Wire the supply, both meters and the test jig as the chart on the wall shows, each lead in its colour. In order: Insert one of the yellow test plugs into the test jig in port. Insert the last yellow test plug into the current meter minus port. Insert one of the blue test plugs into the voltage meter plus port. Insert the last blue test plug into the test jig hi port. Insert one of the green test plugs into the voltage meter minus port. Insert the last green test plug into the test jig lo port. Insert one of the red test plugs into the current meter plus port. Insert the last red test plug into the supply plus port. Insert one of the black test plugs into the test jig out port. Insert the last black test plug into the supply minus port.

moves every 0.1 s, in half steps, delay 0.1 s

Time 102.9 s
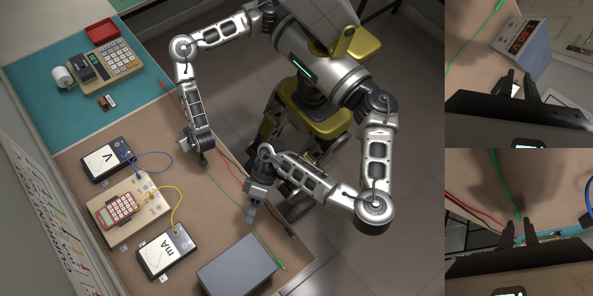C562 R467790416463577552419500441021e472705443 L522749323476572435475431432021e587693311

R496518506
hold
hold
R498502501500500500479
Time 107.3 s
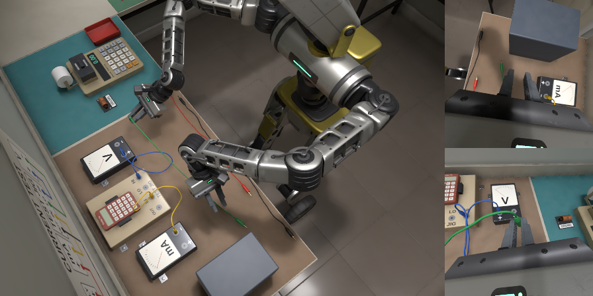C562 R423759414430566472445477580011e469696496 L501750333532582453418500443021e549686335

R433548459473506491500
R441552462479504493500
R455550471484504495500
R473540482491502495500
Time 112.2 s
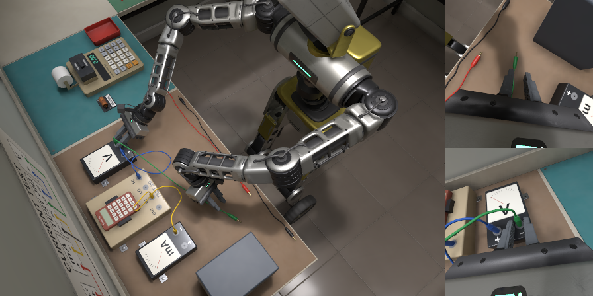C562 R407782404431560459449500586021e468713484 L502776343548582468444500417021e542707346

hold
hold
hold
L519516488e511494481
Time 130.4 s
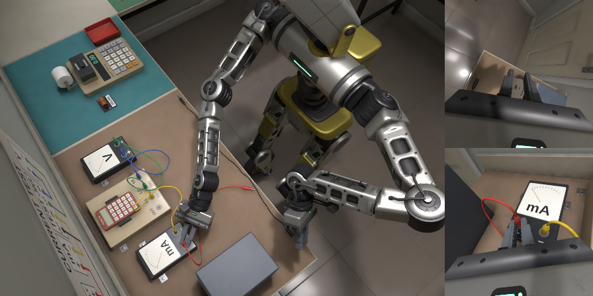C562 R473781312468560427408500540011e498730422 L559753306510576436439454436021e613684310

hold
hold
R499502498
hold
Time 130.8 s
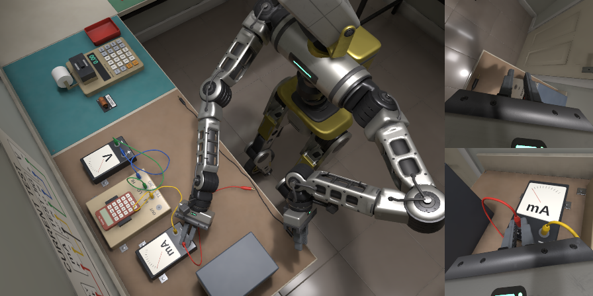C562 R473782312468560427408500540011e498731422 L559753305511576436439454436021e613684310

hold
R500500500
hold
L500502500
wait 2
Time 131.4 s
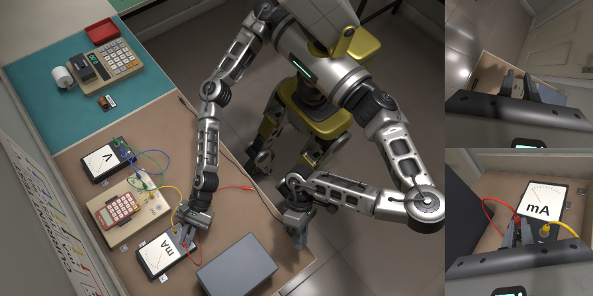C562 R473782312468560427408500540011e497731422 L559753305511576436439454435021e613684310

R500500500500500500510
hold
hold
hold
R504494507
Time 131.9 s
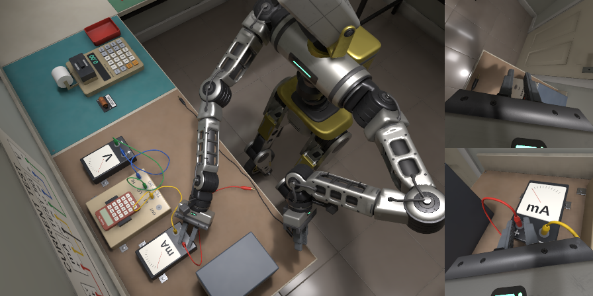C562 R473782312468560427408500540021e497730422 L559753305511576436439454435021e613684310

R508484521
R513468536501500502500
R519452548504500503500
R518442558507502510500
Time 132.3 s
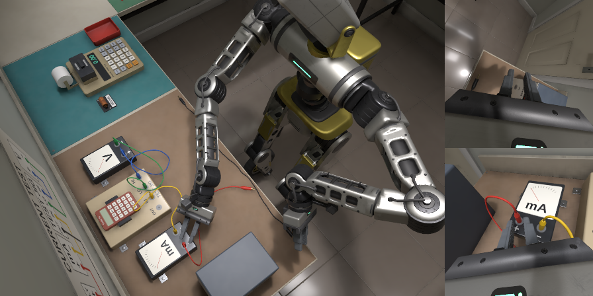C562 R475778317467560427408499540021e492731428 L559753305511576436439454435021e613684310

R510438566511502517500
R496446578515502522500e453474550
R480462590520502526500e454470552
R470474597524502526500e459472556 L491500513501498497500
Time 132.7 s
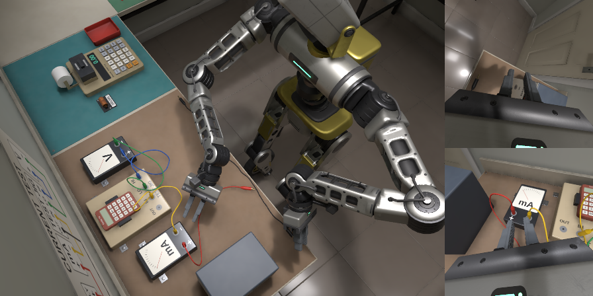C562 R477765332460561432410486541021e482728439 L559753305511576436439454435021e613684310

R466482599526502525500e463474556 L473504536504494494500
R465484600525502523500e467472556 L453508554506490490500
R465488602527502523500e471472559 L442510569507488488500
R465488600528502520500e475470557 L439510579509488487500
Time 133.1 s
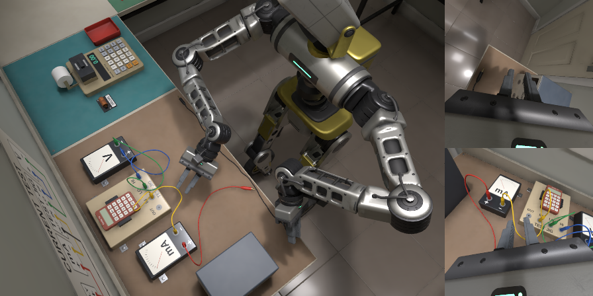C562 R470760353447563444415462538021e473723451 L553754312517577439440459432021e600683310

R463488601529502519500 L439510584509488487500
R464488603530500516500 L436510583510488488500
R464490603532500515500 L436510583513488489500e397498553
R465492602531502514500 L436510583513488489500e406498558
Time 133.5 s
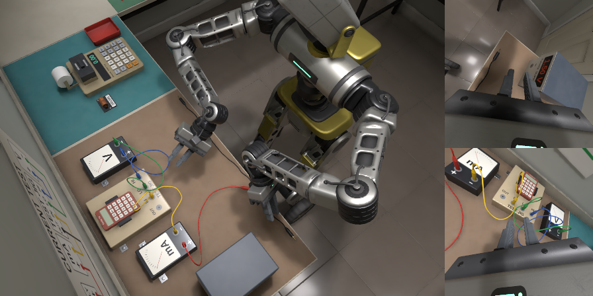C562 R462757376437565457422443528021e468716465 L539756330530579446443469424021e574685317

R465490600530502512500 L435508581511488490500e416510559
R465490600531500509500 L435510581511488490500e420506568
R465490600533500508500 L433512582512488492500e428508571
R466492599532500506500 L435518581513486494500e436526569
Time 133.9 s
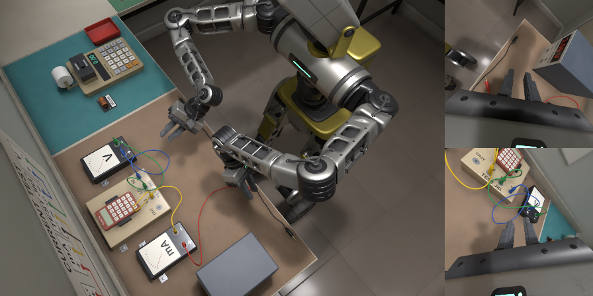C562 R455755398431567473428432513021e467710480 L525759348542580457449481416021e553685331

R469494596531500505500 L440530578514486493500
R472492583526500503500 L451550569514488493500
R476494565521500501500 L467572550515488495500
R485496541513500500500 L485578528512490496500
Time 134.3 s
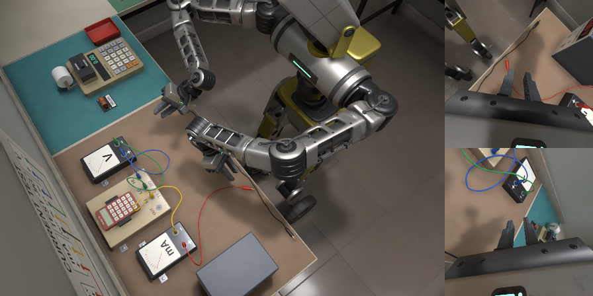C562 R448753418428569488431428497021e469705494 L512765366550581470457493410021e541694346

R495500516 L498568510508494498500
L504544503504496500500
L502520499
hold
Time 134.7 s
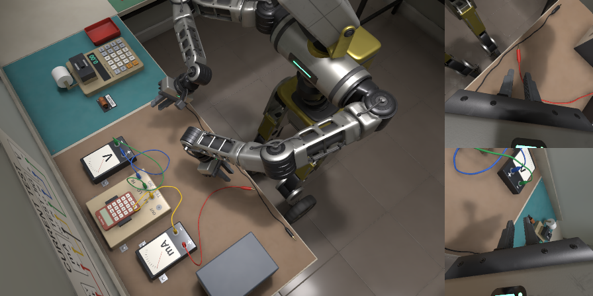C562 R446753424428569492431428493021e470704498 L510779370554581478462500407021e539706351

R500500500
hold
L509504496501496502500
L526514489501488502500e512496474
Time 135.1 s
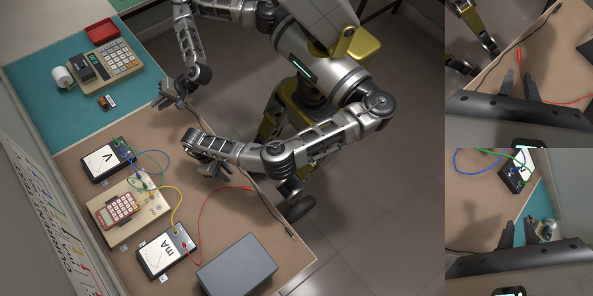C562 R446753424428569492431428493021e470704498 L510780370553582479463500407021e539706351

L542524486500480500500
L550532484500476500500
L552538483500476500500
L546538484500480500500
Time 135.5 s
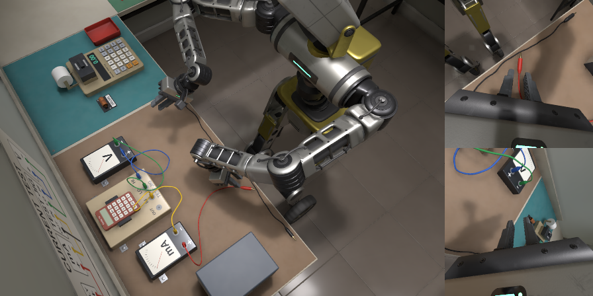C562 R446753424428569492431428493021e470704498 L519786367556582487477500403021e544707343

L533534490500486500500
L518528496
L508520498
hold
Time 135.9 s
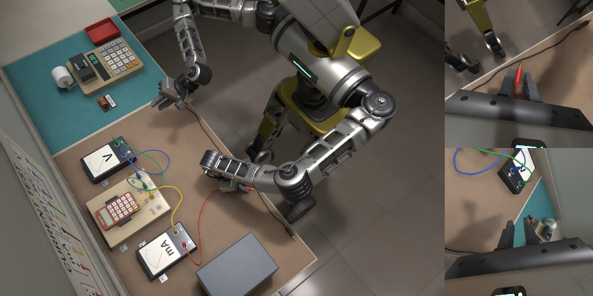C562 R446753424428569492431428493021e470704498 L526793365556582492486500401021e548711338

hold
L499502498500500500478
hold
hold
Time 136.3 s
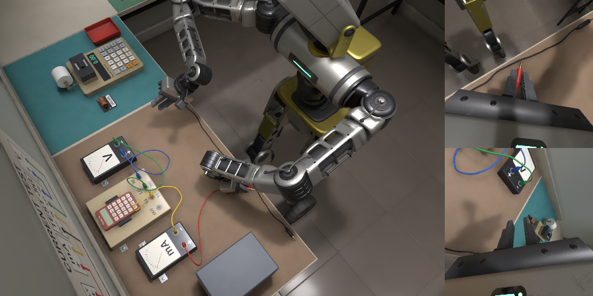C562 R446753424428569492431428493021e470704498 L526793365556582492486500401010e548711338

hold
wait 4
R506504508511500499500 L501476497500504500500
R512508516520500499500 L502450495500508500500
R520510523526498498500 L501434488501518502500e502450486
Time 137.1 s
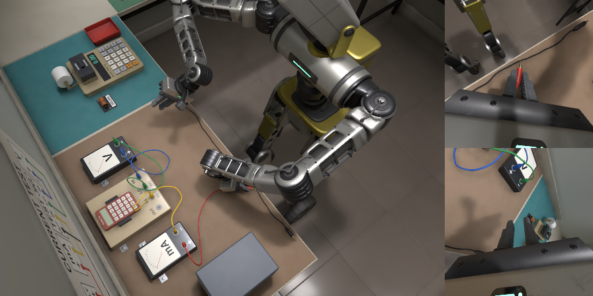C562 R447753425428570496431429489021e470704497 L526790364556582491483500401010e549710337

R526512530531498496500 L503428483500528500500e503444487
R529512532534498492500e493494472 L504432480500534500500e508448489
R528514531536498491500 L503442479500536500500
R528514531535498489500 L501452475500536500500
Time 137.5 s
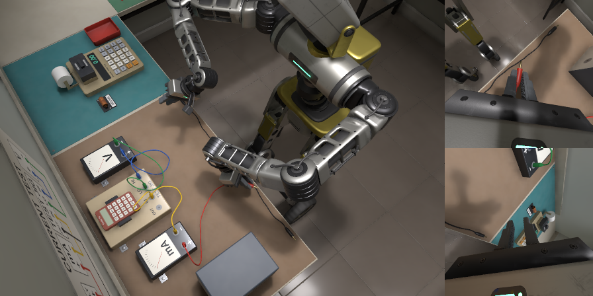C562 R452756432431572511429436471021e468703493 L527775360552583479462500407010e550699334

R529518532531498487500 L498460470500536500500
R531520531531498485500e495494480 L498470463501536502500
R530522530531498482500e493486477 L497482457501536502500
R529522528531498481500e494484474 L495494449501536502500
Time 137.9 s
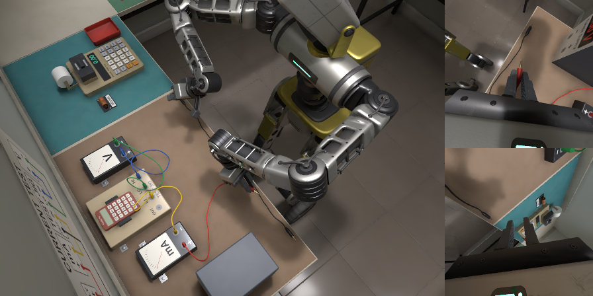C562 R459760439438573528424453456021e467703489 L526767353543583466438500421010e553691331

R529526528527498478500e497486475 L492502444501536502500
R529530528526496476500e497488479 L490512438501536502500
R528536526525496474500e496492482 L492518435501536502500
R527544523521496474500e499506480 L499520438501536502500
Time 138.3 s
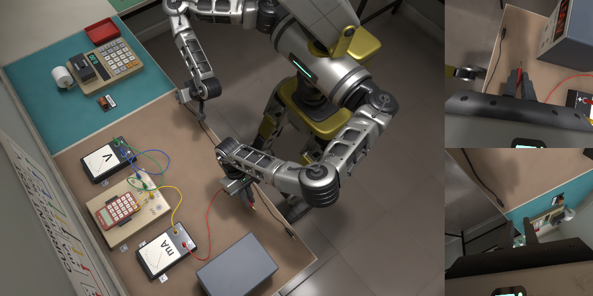C562 R465766445450575543419477446021e466700484 L525768340531584456419500441010e558689327

R522550518519496475500 L506518448501536502500
R516552514514496480500 L515514457500536500500
R508548507508498485500 L525512465500536500500
R504528503 L532508475500536500500e552502470
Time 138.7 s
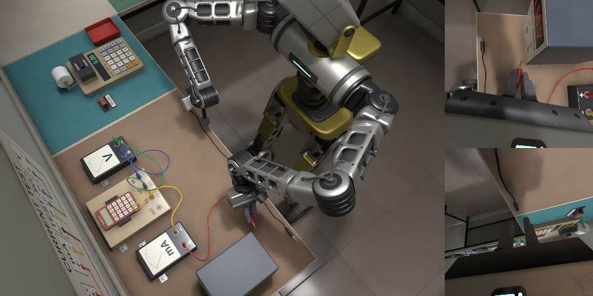C562 R470777449461576552419498442021e466703480 L527772329518585450406499466010e565688321

R502510499501500497500 L540504482500536500500e560508468
R500500500 L548502490499536498500e568514466
L554500496497536499500e569518473
L556500501497536499500e578518473
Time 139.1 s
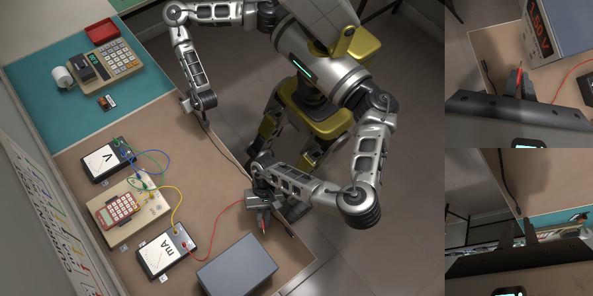C562 R470780449463577552419501442021e466705480 L536773326503584446400500494010e579689314

L555498504497536499500e584524476
L548498503498534501500e588532484
L543502501498536501500e592534488
Re500500500 L533504499498536501500e592532497
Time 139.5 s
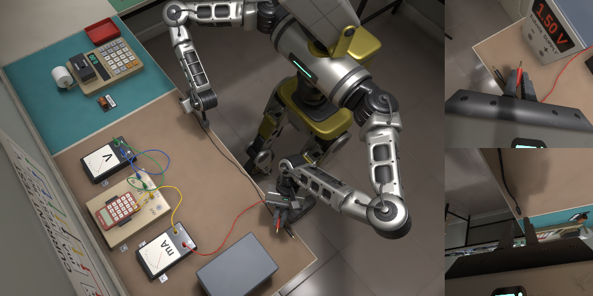C562 R470780449463577552419501442021e466705480 L548773326488583446402500521010e597695309

L523508497498536501500e590528502
L513512494498536501500e578522509
L502516490498536501500e568516511
L488520486498536501500e550512511
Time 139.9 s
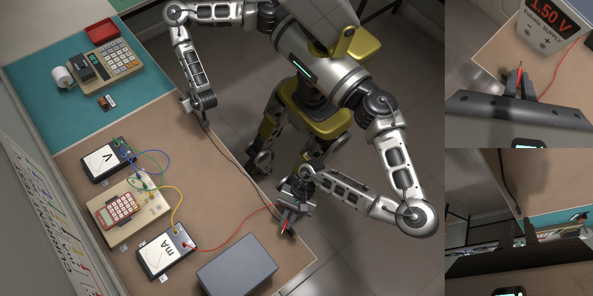C562 R470780449463577552419500442021e466705480 L552775325473583451412500548010e617701310

L478524482500536500500e531506509
L468526480500536500500
L460526477500536500500
L459524476500532500500
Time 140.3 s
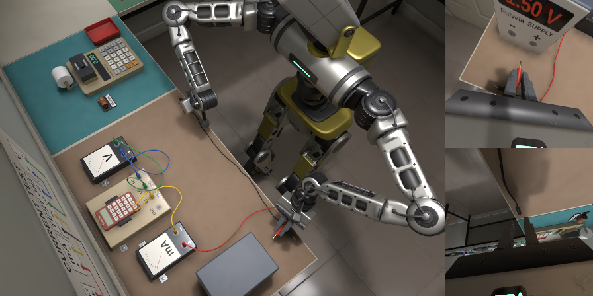C562 R470779449463577552419500442021e466705480 L547780321460582459428500570010e624702311

L460518477501526502500
L466512481500516500500
L474506484500508500500
L484502490
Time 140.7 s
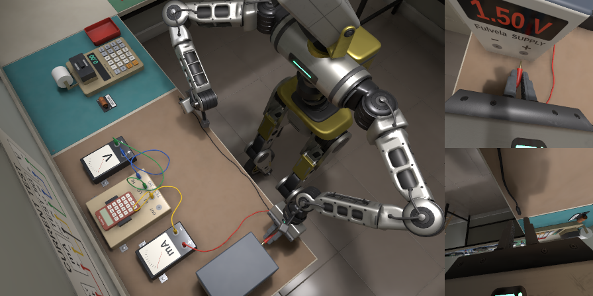C562 R470780449463577552419500442021e466705480 L539784317454582467441500581010e622702311

hold
hold
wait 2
L500498500
L496496497
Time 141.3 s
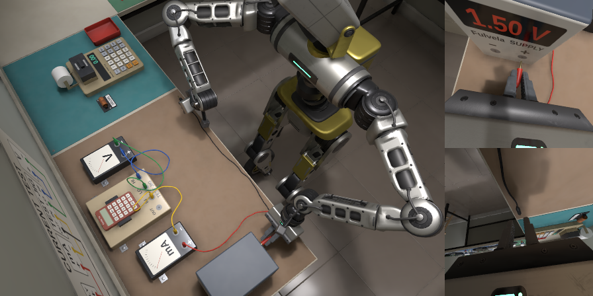C562 R470780449463577552419500442021e466705480 L537784316454582467442500581010e621702311

L493498495
L490500494
L490500494
L490500494
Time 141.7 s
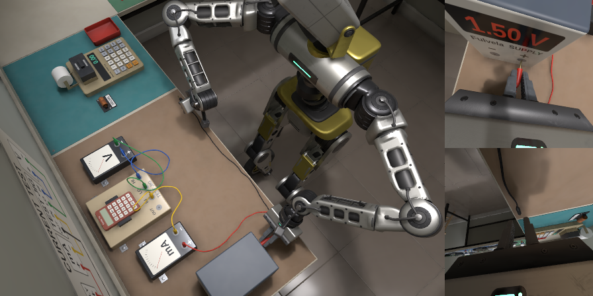C562 R470780449463577552419500442021e466705480 L536784315454582467442500581010e620702310

L492500493
L492500493
L490498494
L488498490
